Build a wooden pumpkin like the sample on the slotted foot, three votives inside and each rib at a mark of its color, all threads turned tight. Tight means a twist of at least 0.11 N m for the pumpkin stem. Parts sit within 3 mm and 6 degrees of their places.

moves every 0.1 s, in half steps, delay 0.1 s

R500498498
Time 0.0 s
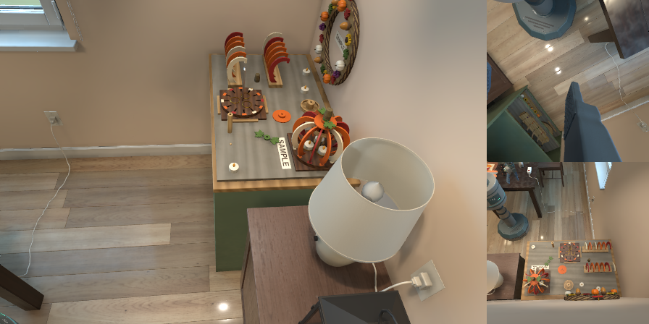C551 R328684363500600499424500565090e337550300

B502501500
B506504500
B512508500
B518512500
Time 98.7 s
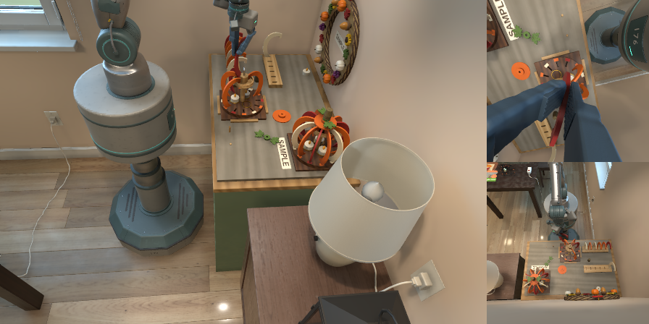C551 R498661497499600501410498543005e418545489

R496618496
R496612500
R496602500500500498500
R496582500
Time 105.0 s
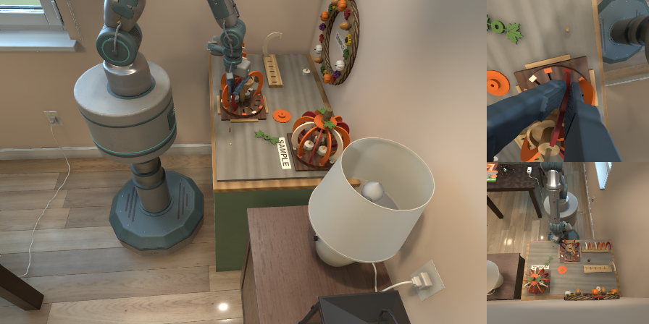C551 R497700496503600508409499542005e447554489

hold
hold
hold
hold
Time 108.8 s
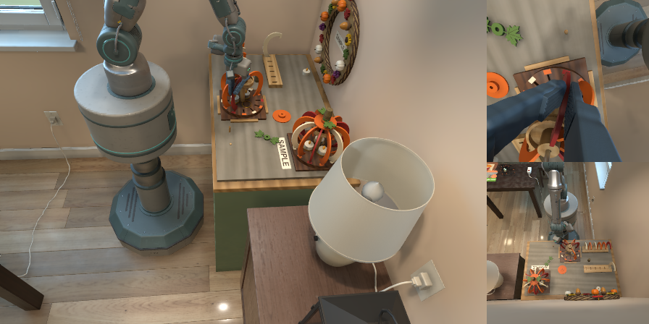C551 R496700496501600505409499542005e447554490

R498498500
hold
R498498502
hold
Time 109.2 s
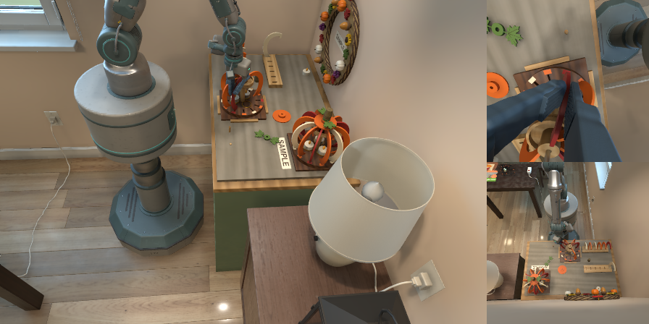C551 R497700496501600505409499542005e447554490

hold
hold
R498494500
R498490500
hold
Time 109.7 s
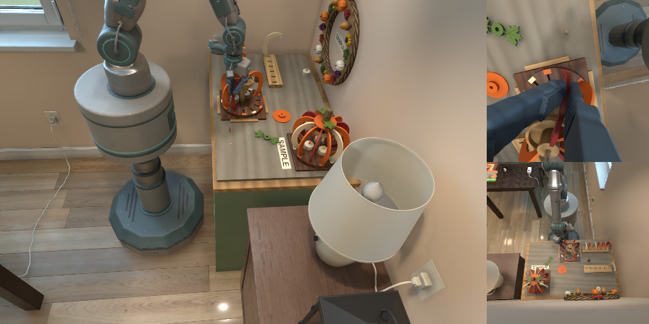C551 R496699496501600505409499542005e447554490

hold
hold
hold
R498498498496500502500
R498498496494500503500
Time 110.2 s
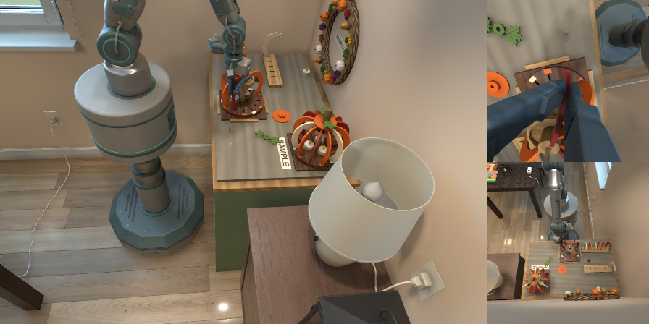C551 R497699496501600505409499542005e446553490

R500498498496500502500
R498500500
R498504500
R498506500
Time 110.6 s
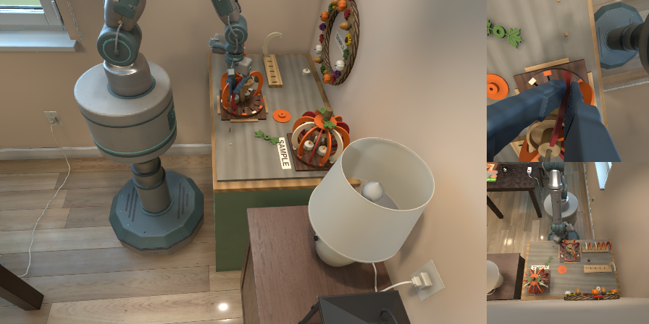C551 R497699496499600502409498542005e447554491

R498508500
R496510498
R498510498
R498508498
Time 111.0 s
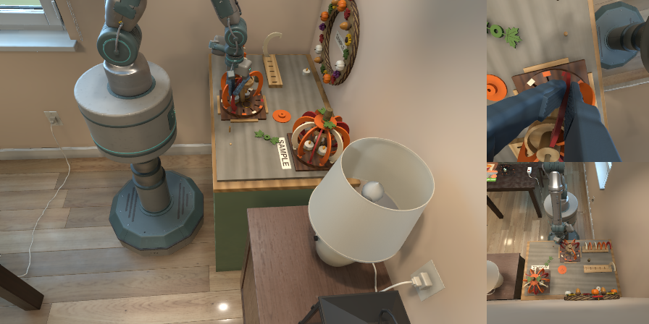C551 R496701496499600502409498542005e449555491

R498508500
R498508500
R498498500
hold
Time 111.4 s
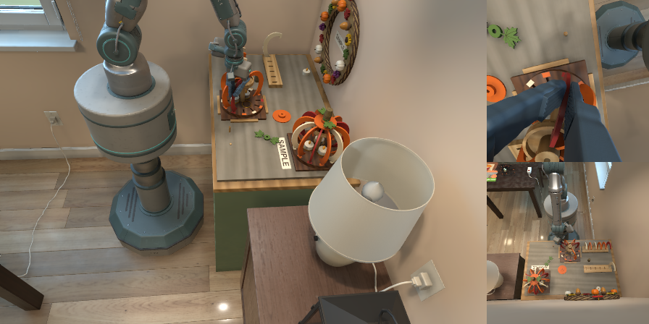C551 R497702496499600502409499542005e450555491

hold
hold
hold
hold
R498484500
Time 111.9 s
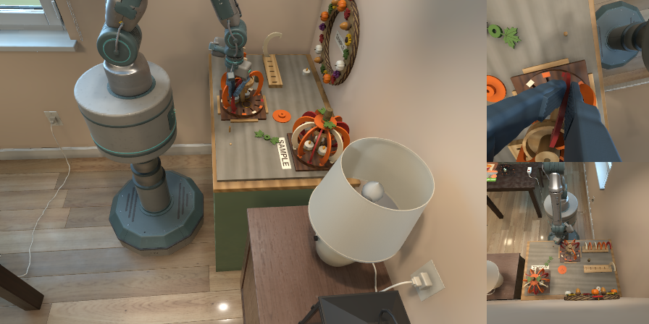C551 R497702496499600502409498542005e450555491

R498474500
R498478500
hold
hold
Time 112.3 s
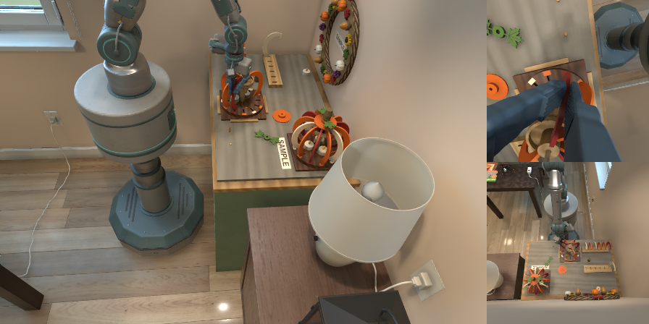C551 R496699496499600502409498542005e447554491

hold
hold
R498496504496500502500
R501496506492500503500
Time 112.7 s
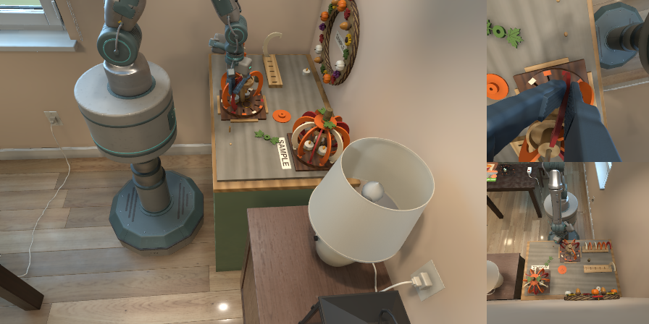C551 R497699496499600502409498542005e447554491

hold
R498500502498500500500
R498504500
R498506500
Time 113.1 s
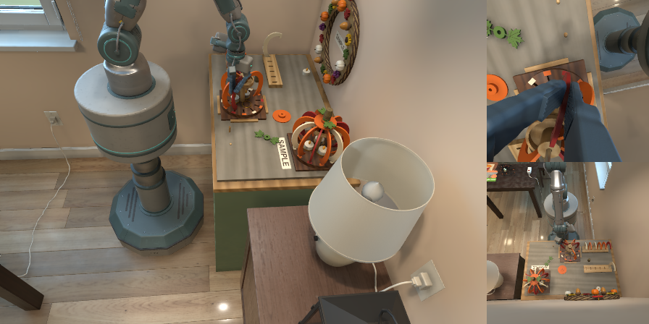C551 R497699497498600498409499542005e448554492

R498508500
R498508500
R498508500
R498508498
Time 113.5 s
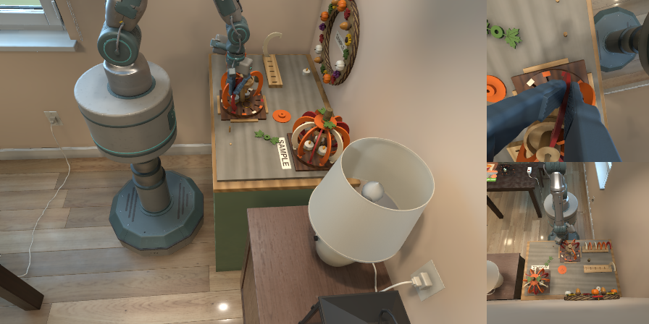C551 R497701497497600498409498542005e450555493

R498508498
R498508500
hold
R498500500
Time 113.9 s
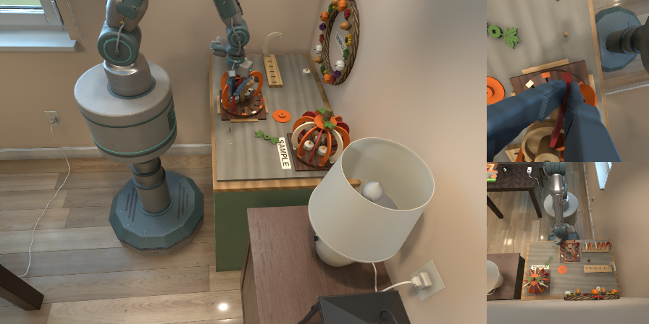C551 R497703497498600498409499542005e451556493

hold
hold
R498500500500500500510
R498500500500500500507
hold
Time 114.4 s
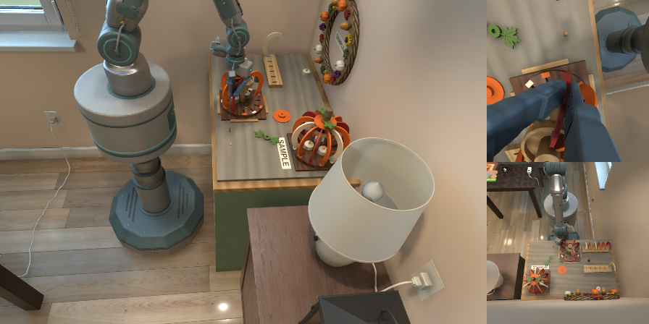C551 R497703497498600498409498542010e452556493

hold
R496496500
R494494501
R494478501
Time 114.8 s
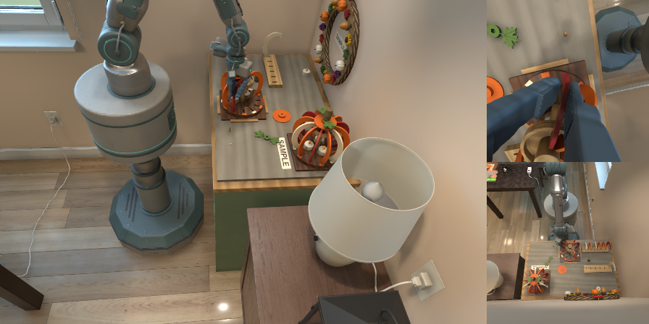C551 R497703497498600498409498542013e452556493

R496452500
R498422500
R498398502500498500500
R516402517500486496500
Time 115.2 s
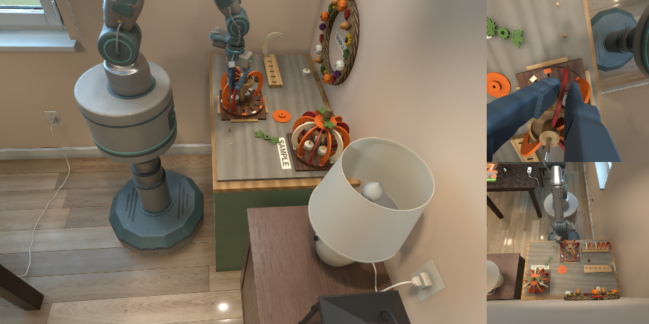C551 R496691497498600498409499542013e443552492

R544428542499468488500
R571464565496450484529
R584494580494438481500
R589514585492434479500
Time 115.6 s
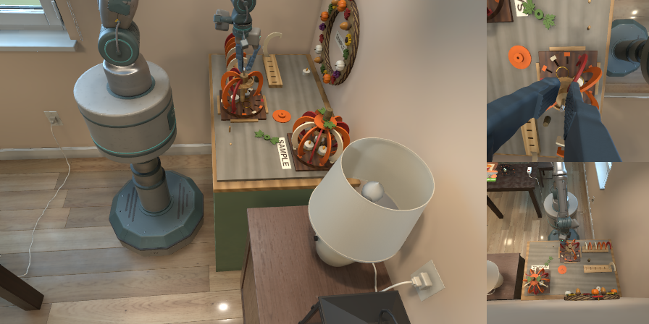C551 R507678507507600497401508515013e434549494

R587522586490434477500
R587530584488434477500
R587536582486436477500
R586540580484438478500
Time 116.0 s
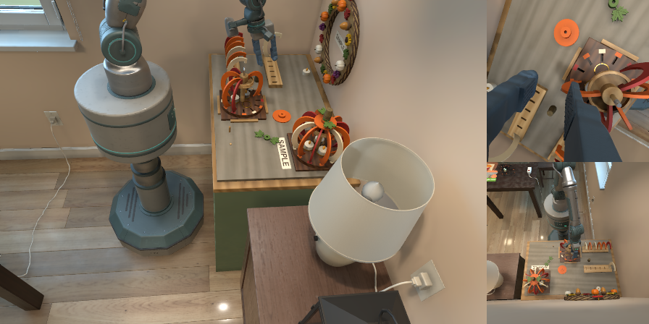C551 R527684525524597496408522466042e445554503

R584540580482440478500
R582542580477440476500
R582546580475440476500
R582548578474442479500
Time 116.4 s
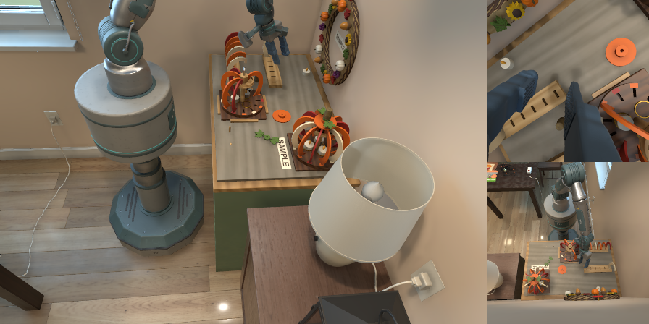C551 R545693543541591496437525427042e458564514

R582548576472446479500
R580550574468448479500
R580552574468448477500
R578552575466450479500
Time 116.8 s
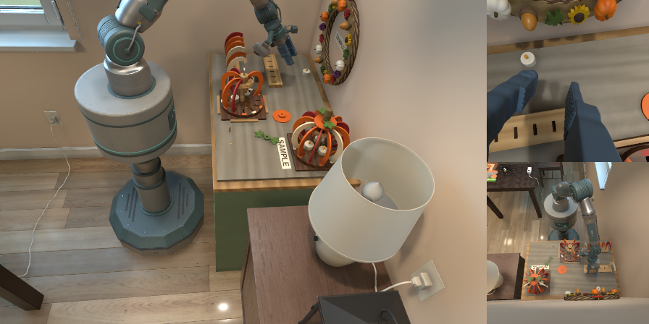C551 R563705559555584495474511404042e470579527

R573552569466454479500
R562548558470462483500
R544540540478474486500
R526524521489484491500
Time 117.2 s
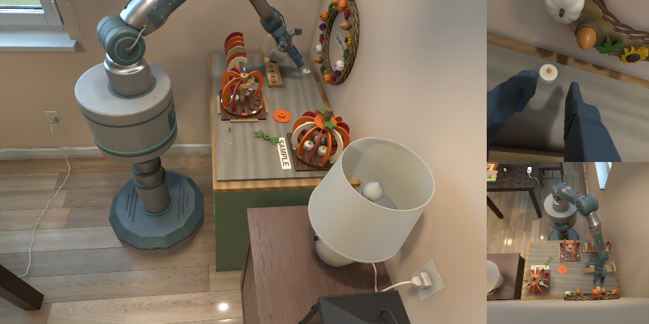C551 R578716574566575495505489401042e478598538

R509510507495492494500
hold
hold
hold
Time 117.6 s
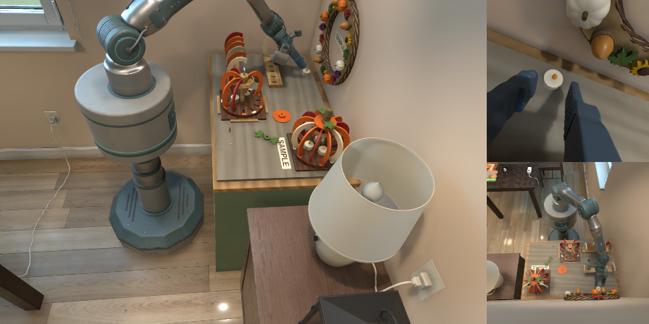C551 R580718576569573496510485402042e480604540

hold
hold
R497496494
hold
hold
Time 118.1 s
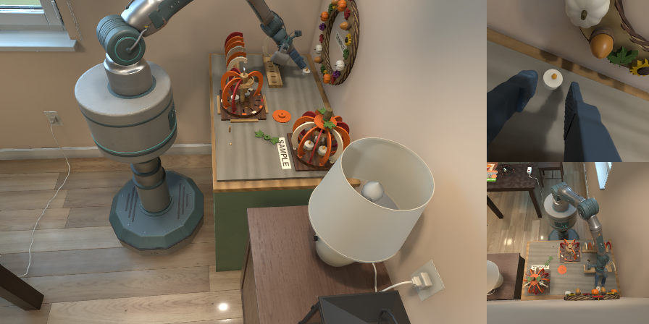C551 R580718575569573496510485402042e480604540

hold
R506498495
R512500495500500502500
R512504495
R508506499
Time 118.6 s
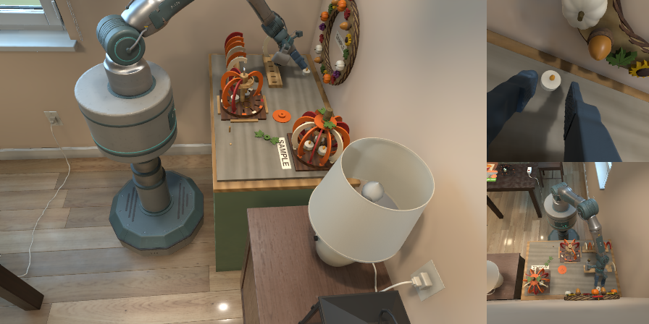C551 R581718575568573496510485402042e481605539

R510512501
R518518502
R522526502
R524528504
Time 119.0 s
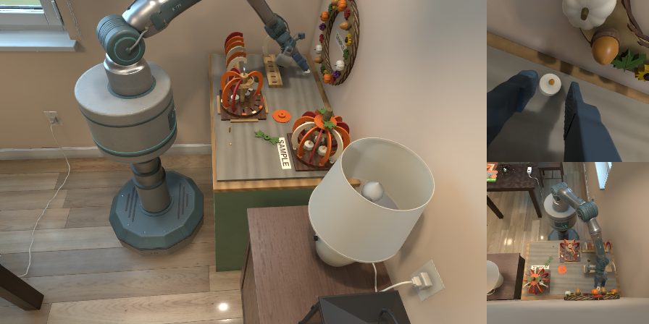C551 R585722575568574496510485402042e483609540

R521524504
R516516502
R510506501
R504504500
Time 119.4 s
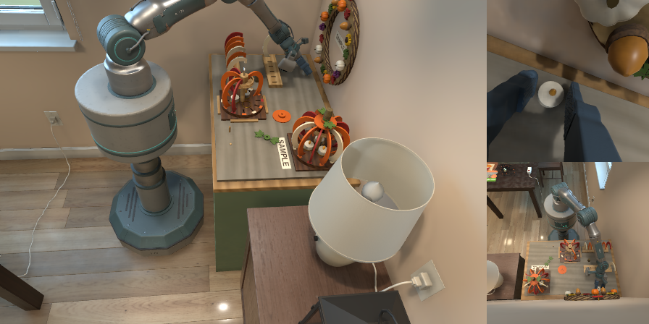C551 R590728577568574496510485402042e486617540

hold
R498498500502500500460
R496496500502500500460
R496496498500500500460
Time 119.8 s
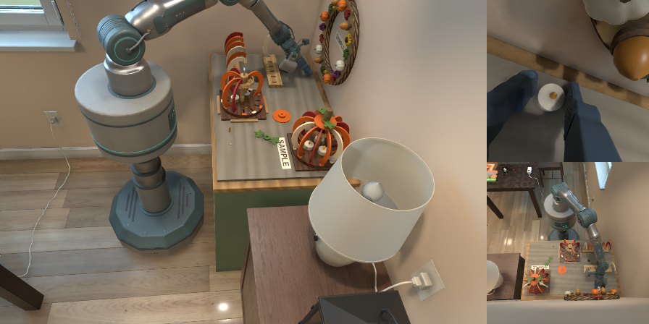C551 R591728577568574496510486401042e486618541

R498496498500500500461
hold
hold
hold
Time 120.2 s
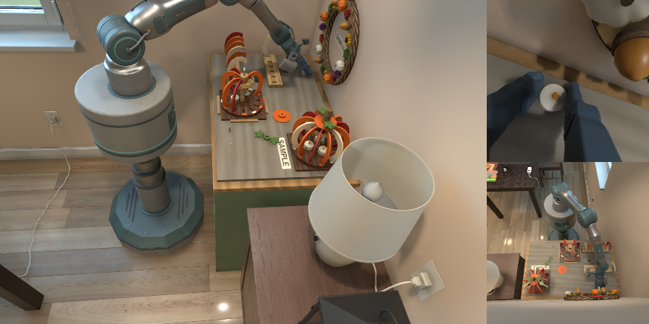C551 R591728577567574496510486401034e486618541

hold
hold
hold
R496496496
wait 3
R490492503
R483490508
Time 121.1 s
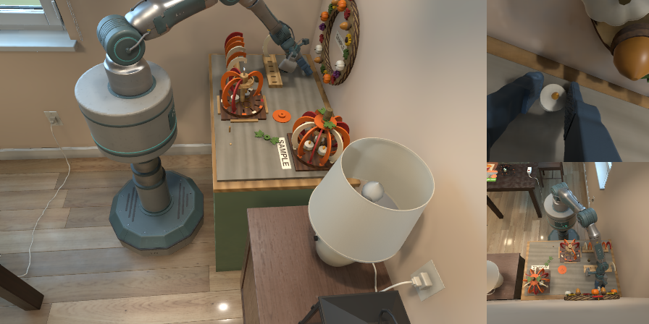C551 R590728577567574496510486401034e486618541

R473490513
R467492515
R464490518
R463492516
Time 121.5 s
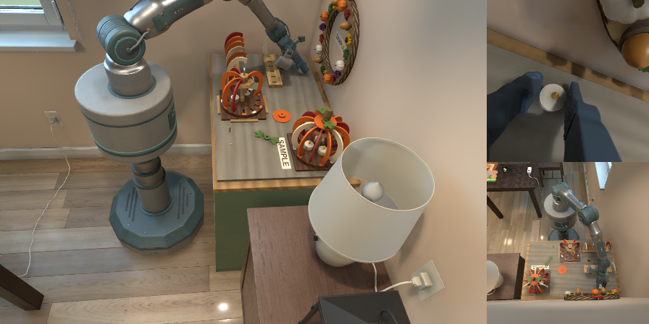C551 R585727581568574496510486401036e484615542

R471492513
R477492506502502502500
R477488488517516508500
R473482471536532516500
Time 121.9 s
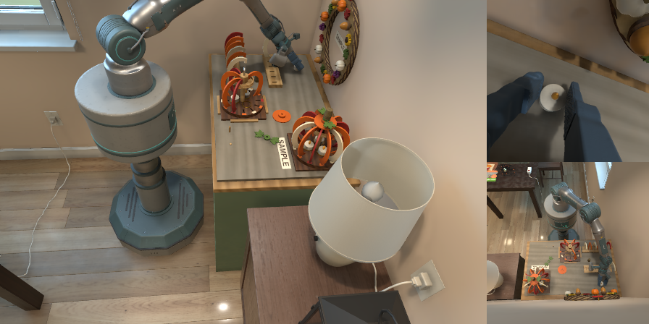C551 R579726583567574496508488401034e481612545

R467480455547546525500
R461484450551554531500
R461486448548560535500
R461488450542562536500
